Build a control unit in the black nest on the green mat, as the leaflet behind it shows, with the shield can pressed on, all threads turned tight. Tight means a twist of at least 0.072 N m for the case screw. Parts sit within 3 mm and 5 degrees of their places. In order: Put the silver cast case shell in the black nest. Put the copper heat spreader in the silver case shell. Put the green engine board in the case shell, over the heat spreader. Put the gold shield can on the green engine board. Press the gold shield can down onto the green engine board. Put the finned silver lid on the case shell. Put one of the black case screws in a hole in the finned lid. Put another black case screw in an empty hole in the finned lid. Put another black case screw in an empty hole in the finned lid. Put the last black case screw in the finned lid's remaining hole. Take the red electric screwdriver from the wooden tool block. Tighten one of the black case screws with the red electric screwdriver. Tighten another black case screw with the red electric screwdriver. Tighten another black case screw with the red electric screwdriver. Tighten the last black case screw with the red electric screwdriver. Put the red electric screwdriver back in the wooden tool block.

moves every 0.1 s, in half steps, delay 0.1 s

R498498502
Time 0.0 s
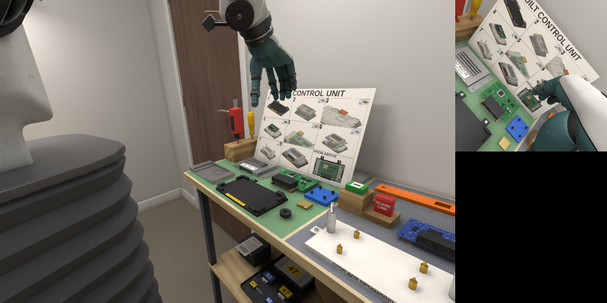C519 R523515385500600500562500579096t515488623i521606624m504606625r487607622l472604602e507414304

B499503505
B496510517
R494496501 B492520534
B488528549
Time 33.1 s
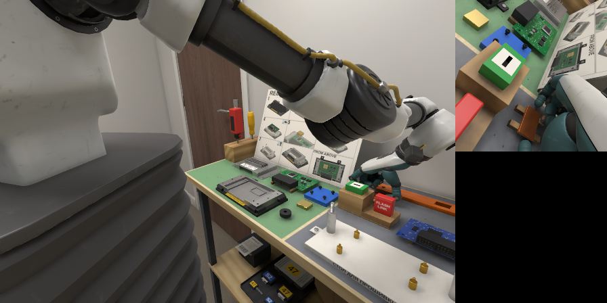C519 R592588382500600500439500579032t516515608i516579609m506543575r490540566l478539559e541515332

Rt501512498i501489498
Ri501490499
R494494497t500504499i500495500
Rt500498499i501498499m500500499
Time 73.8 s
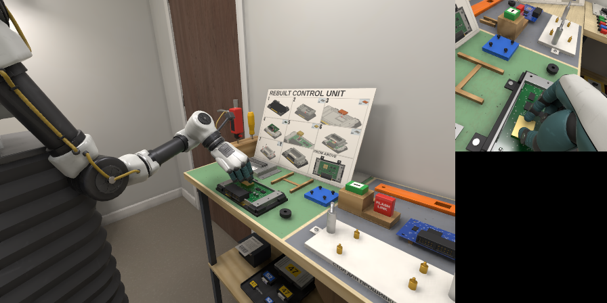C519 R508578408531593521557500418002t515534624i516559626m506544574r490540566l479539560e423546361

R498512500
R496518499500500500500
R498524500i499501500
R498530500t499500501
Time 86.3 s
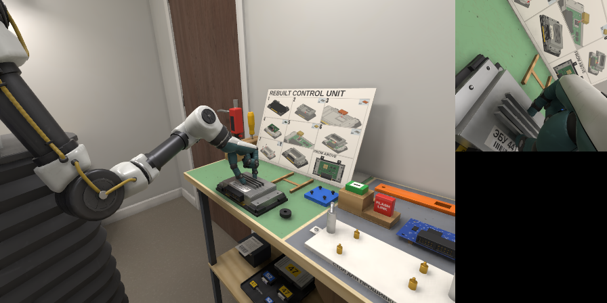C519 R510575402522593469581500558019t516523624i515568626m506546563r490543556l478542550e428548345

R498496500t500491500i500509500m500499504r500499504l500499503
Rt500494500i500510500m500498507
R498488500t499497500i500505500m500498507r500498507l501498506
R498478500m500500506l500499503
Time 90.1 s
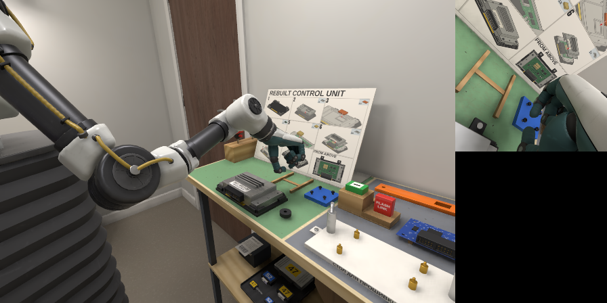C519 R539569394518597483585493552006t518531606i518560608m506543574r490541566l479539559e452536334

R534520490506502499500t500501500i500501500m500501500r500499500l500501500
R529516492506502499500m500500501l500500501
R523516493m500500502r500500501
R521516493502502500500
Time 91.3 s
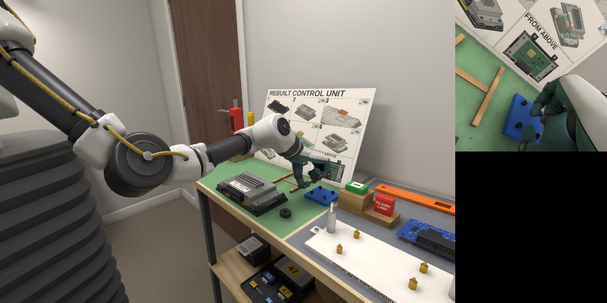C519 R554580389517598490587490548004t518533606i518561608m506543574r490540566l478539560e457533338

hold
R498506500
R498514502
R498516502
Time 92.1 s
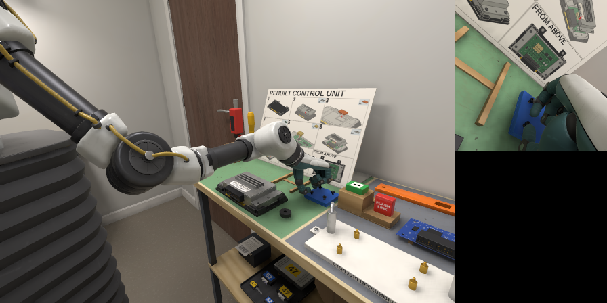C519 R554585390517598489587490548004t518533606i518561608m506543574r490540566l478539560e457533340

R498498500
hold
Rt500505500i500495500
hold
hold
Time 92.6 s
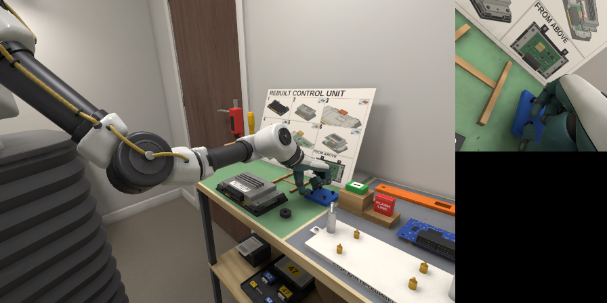C519 R554586390517598489587490548001t518535606i518558608m506543574r490540566l478539560e457533341

Ri501495500
Rt500498499i500499499
Rt500499498i500498498m500500497r500500498l501500498
Rt500502499i500497499r500500497l501500497
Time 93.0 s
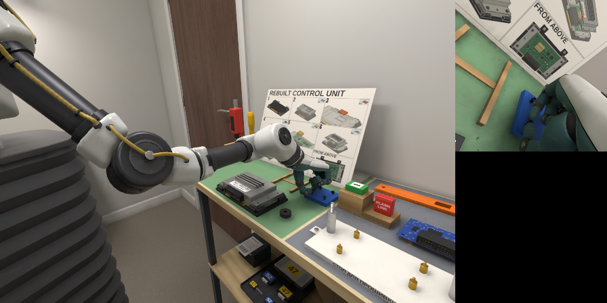C519 R554586390517598489587490548000t518535606i519556607m506543573r490540565l479539559e457533341

Rt500502500m500500497
R498492500m500500497r500500497l500500498
R496484499l500501498
R498476500t500503499r500501498
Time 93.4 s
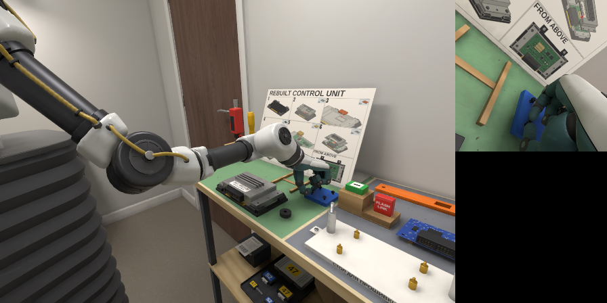C519 R554585390517598490587490548000t517536606i519555608m506543569r490540562l479539556e457533340

R498468500i500497499m500500499
R498472500
R496482499
hold
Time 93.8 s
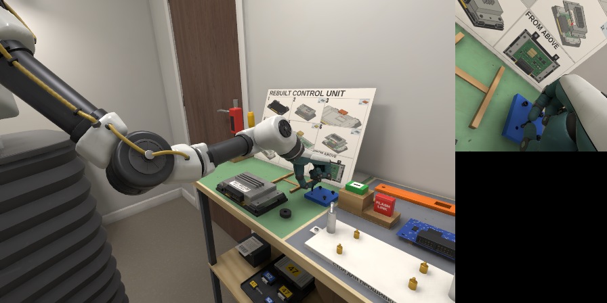C519 R554581390517598489587490548000t517536606i519554609m506543569r491541561l479540555e457533339

hold
hold
R490484499500498500500
R480470499500496500500
R458464499500490500500
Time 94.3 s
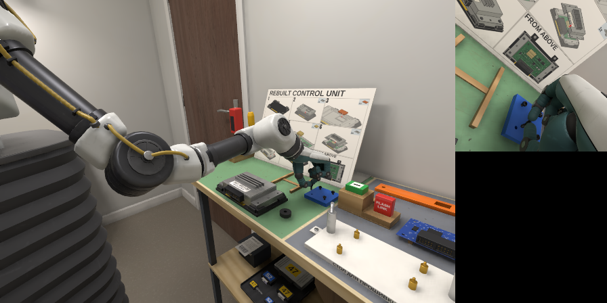C519 R553579390517598490587490549000t517536606i519554609m506543568r491541561l479540555e457533338

R434466497502486498500
R416478495500482500500
R410488494500482500500
R422500498500484502500
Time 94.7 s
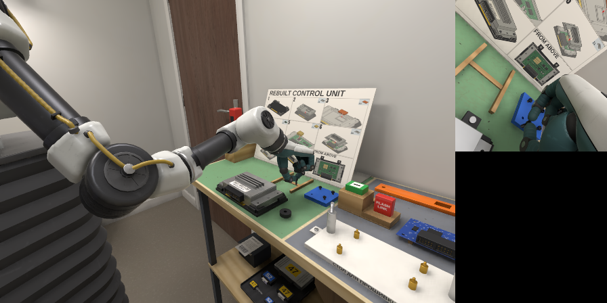C519 R538574389519598492580489558000t517536606i519554609m506543568r491541561l479540555e452535323

R442510498500488502500
R464514501
R480514501
R492510501
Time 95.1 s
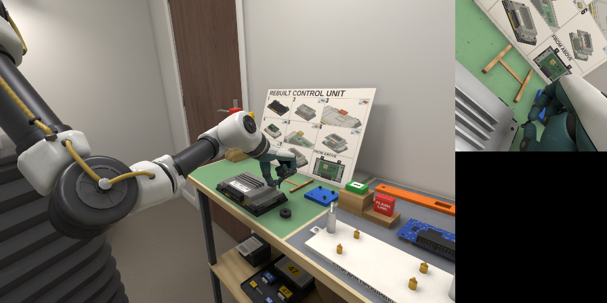C519 R530576389519598493577490562000t517536606i519554609m506543568r491541561l479540555e448536318

R496508501
hold
hold
hold
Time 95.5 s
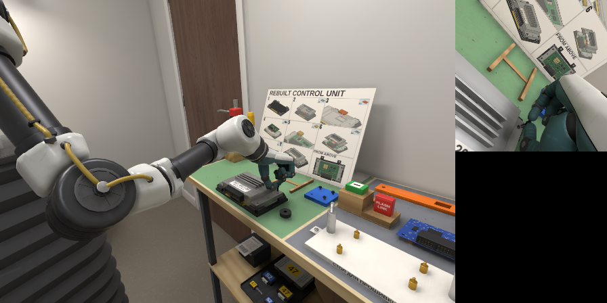C519 R529578389519598493577490562000t517536606i519554609m506543568r491541561l479540555e447537318

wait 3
R500498502
hold
hold
R498496502500498498500t501503499i501497497
hold
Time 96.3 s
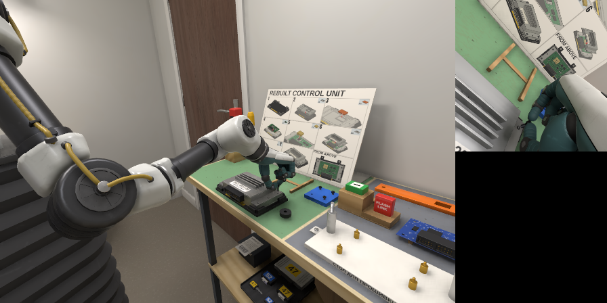C519 R530578389519598493577490562000t517536606i519554609m506543568r491541561l479540555e447537319

hold
R500500500
R500504500
R500504500
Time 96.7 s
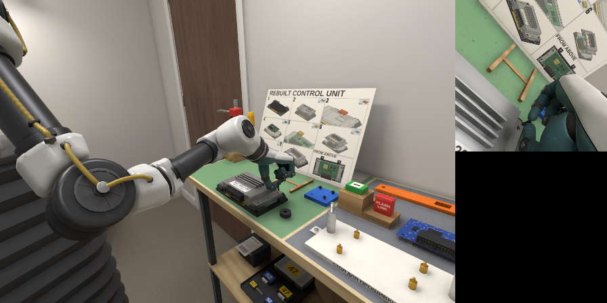C519 R530578389520598493577489563000t518535607i519554607m506543568r491541561l479540555e447537319

R498502500
R498500502
R498500502
R498500502
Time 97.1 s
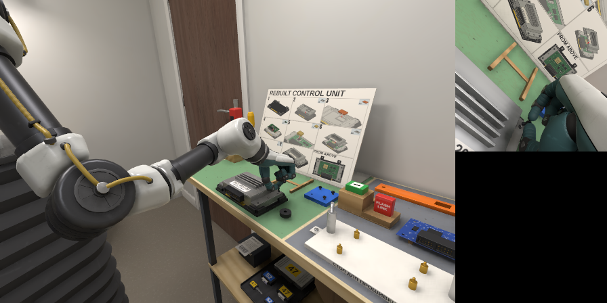C519 R530579389520598493577489563000t518535607i519554607m506543568r491541561l479540555e447537319

R498500500
Ri500498499
R498500500
R500502500
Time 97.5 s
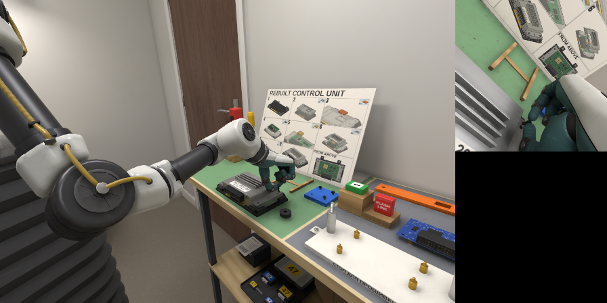C519 R530580389520598493577489563000t518535607i519554607m506543568r491541561l479540555e447537319

hold
R498496502
R498496502
hold
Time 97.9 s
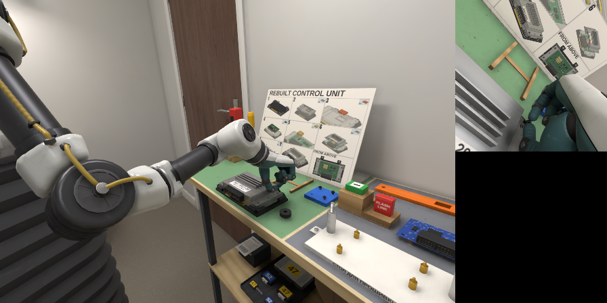C519 R530580389520598493577489563000t518535607i519554607m506543568r491541561l479540555e447537319

hold
hold
Rt500504497i500499500
hold
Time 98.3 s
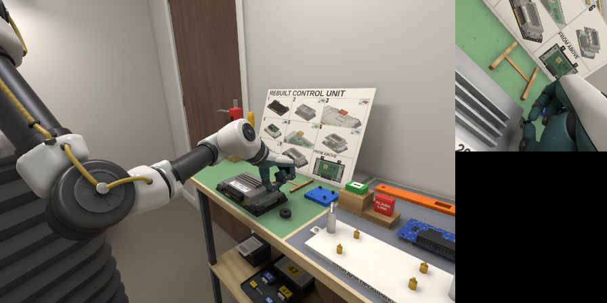C519 R530580389520598493577489563000t518535607i519554607m506543568r491541561l479540555e447537319

R498494500
R498492500
R498488500
R498486502
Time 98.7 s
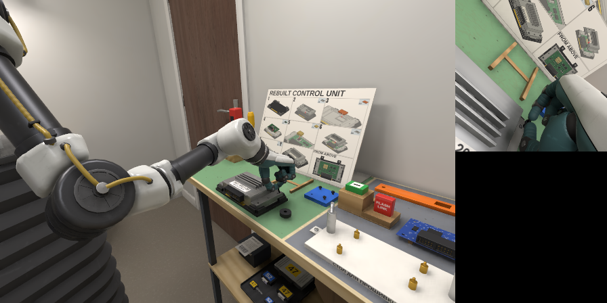C519 R530579389520598493577489563000t518536606i519555608m506543568r491541561l479540555e447537318

hold
hold
hold
R500496500504500503500
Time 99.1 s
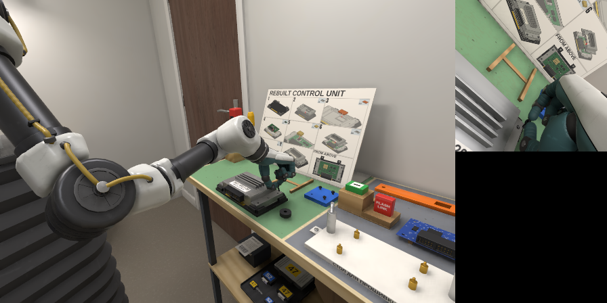C519 R530578389520598493577489563000t518536606i519555608m506543568r491541561l479540555e447537318

R500496500507500507500
R498496500515500510500
R498496498519502513500
R498498498520500515500
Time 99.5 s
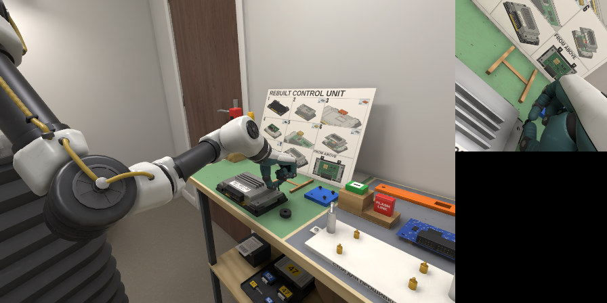C519 R530578389515599500577489562000t518536606i519555608m506543568r491541561l479540555e449535316

R500498498518500514500
R500498498515500510500
R498498498511500508500t500502500i500497499
R498496500
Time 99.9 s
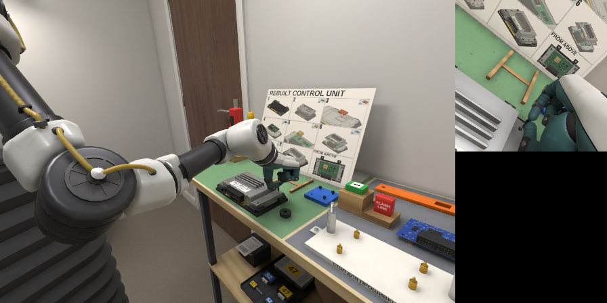C519 R530578389507599511579488561000t518536606i519555608m506543568r491541561l479540555e452531311

hold
hold
hold
R498500502
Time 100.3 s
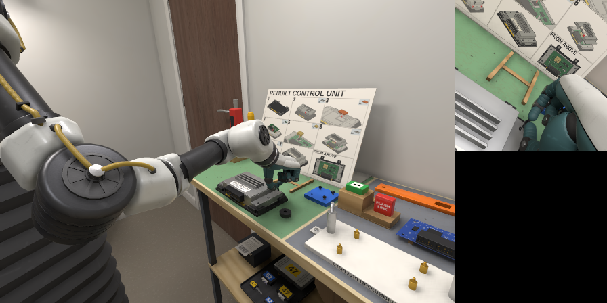C519 R530578389505599513579488561000t518536607i519555608m506543568r491541561l479540555e453530309

R496504501
R496506501
hold
R498500502
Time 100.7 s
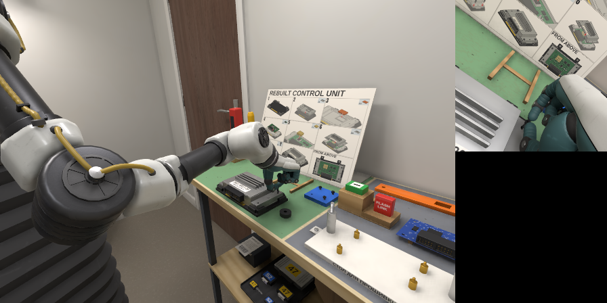C519 R529579389505599513579488561000t518536607i519555608m506543568r491541561l479540555e452530310

R498500502
hold
R498500500
R498500500
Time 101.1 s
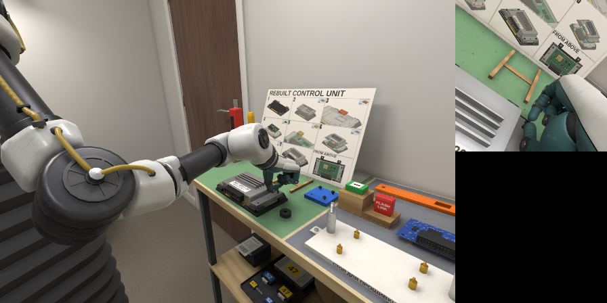C519 R529580389505599513579488561000t518536607i519555608m506543568r491541561l479540555e452531310

hold
R498500502
R498500502
R498500502
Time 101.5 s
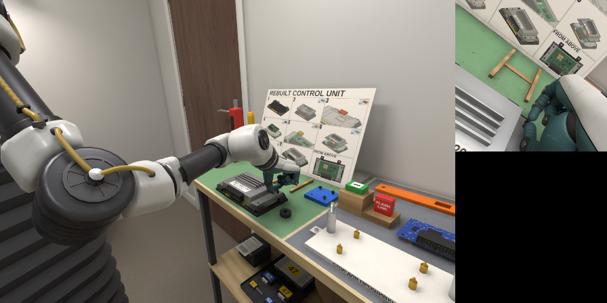C519 R529581389505599513579488561000t518536607i519555608m506543568r491541561l479540555e451531310

R498500502
R500502502
R500502500
R498502500
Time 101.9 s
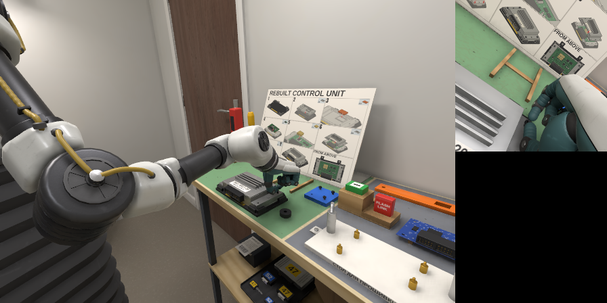C519 R529581389505599513579488561000t518536607i519555608m506543568r491541561l479540555e451531311

R498502500i501497498
hold
hold
hold
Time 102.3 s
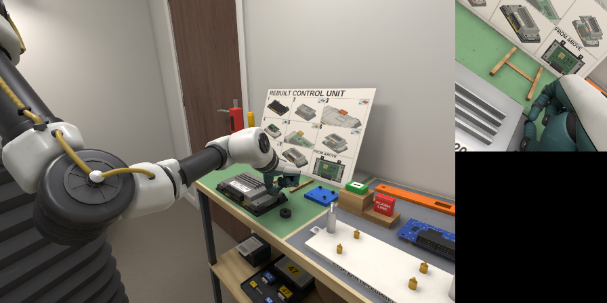C519 R530582389505599513579488561000t517536607i519555608m506543568r491541561l479540555e451532311

Rt500501500i500499500
Rt500499500i500501500
Rt500496500i499503500
Rt500495501i499505500
Rt500498500i499506500m500500502r500500502l500500502
Rm500499503r500499503
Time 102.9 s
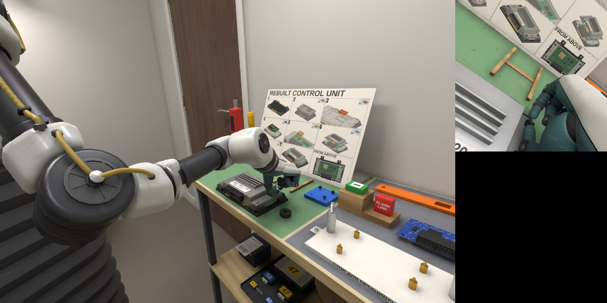C519 R529582389505599513579488561004t517532607i518559608m506543569r491541561l479540556e451532311

Rm500499503
Rm500500502r500500502l500500502
Rm500500502r500500502
R498494502
R498484502m500501502l500499501
R498474502
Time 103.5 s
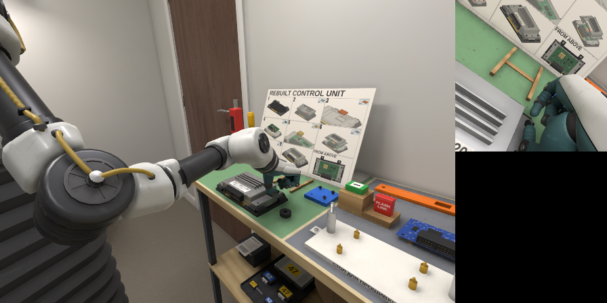C519 R529582389505599513579488561004t517533607i518562608m506542573r491540565l479540559e451531311

R498468500r499500501
R498470500
R498478500
R498490502
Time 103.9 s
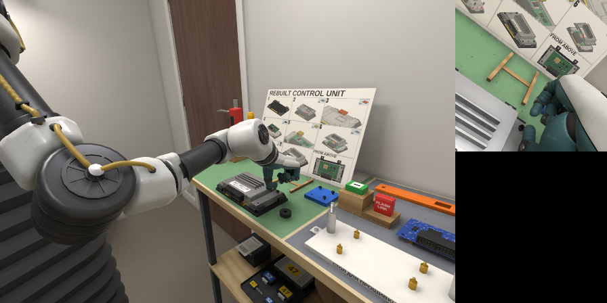C519 R530576389505599513579488561005t517533607i518562608m506543574r490540566l478539559e453529308

hold
hold
R508488499498496498500
R517480496497490496500
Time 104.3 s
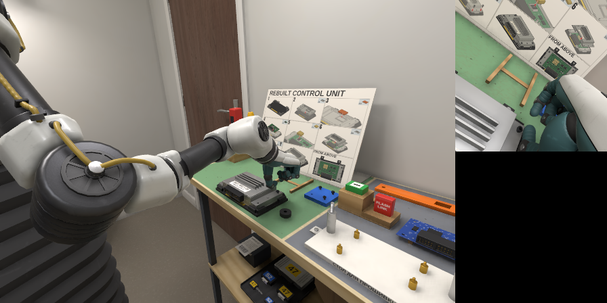C519 R530576389505599513578488561005t517533607i518562608m506543574r490540566l478539559e454528308

R531482494495480493500
R541494493493472491500
R549500492493468491500
R552502491491466489500
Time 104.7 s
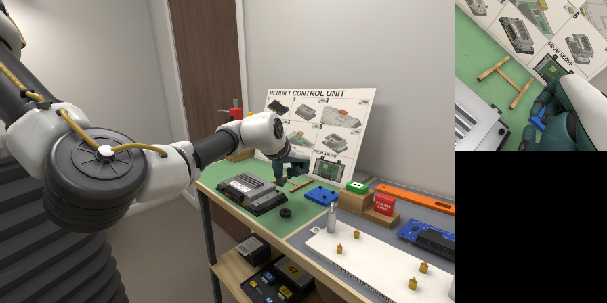C519 R538574387509599510566487574005t517533607i518562608m506543574r490540566l478539559e459524310

R552502489491464489500
R554502487490464487500
R552502489492464487500
R550502490492466487500
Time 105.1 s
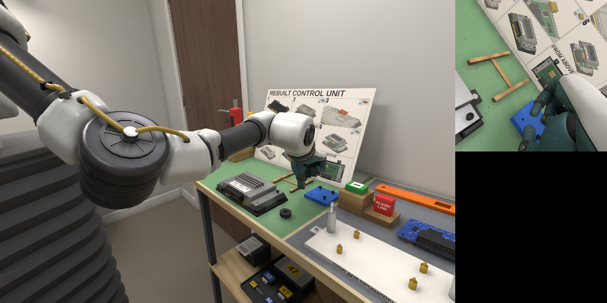C519 R549575385515599506545488588005t517533607i518562608m506543574r490540566l478539559e465521317

R546508490493470491500
R539514491493478493500
R531518494495484493500
R521518495
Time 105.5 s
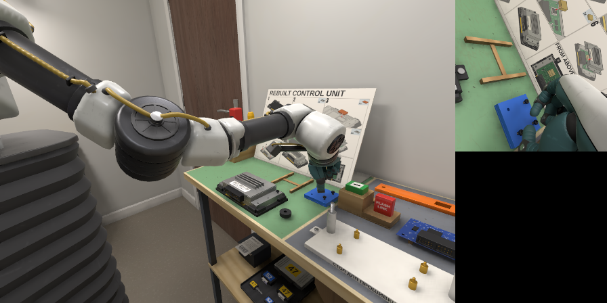C519 R558579383519598505529490595005t517533607i518562608m506543574r490540566l478539559e470518329

R510512497498496498500
hold
hold
hold
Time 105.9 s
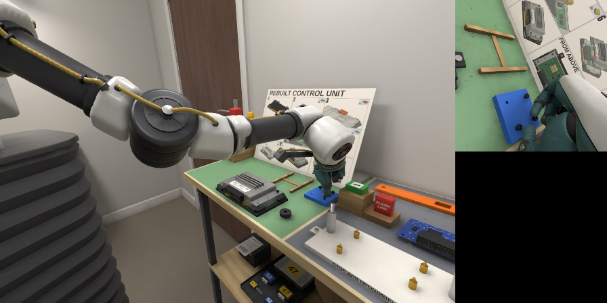C519 R560581383519598505528490596005t517533607i518562608m506543574r490540566l478539559e472517333

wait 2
R494494499
hold
R494494497
hold
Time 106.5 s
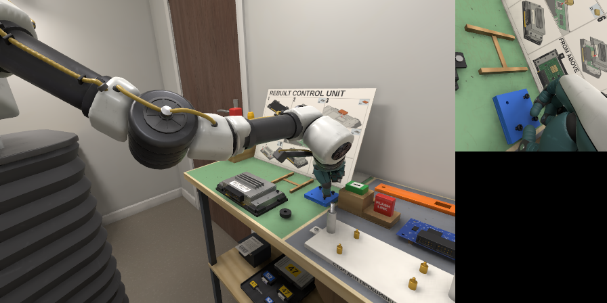C519 R560581383519598505528490596005t517533607i518562608m506543574r490540566l478539559e471517333

hold
hold
R496504499
R496512499
R494516501
